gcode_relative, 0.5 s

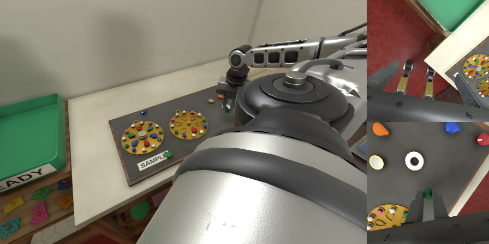R 167 -582 843, 0 0 -100, -100 -9 0, 17. L 462 -13 1089, 0 0 -100, 0 -100 0, 110. Base. Head -60 45. Camera 80 -70 1252, 35 -61 -71, -87 -50 0

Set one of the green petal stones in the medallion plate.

T1 G91 G1 X65.1 Y59.4 Z1.1 A-0.3 B0.0 C48.5 S0.5
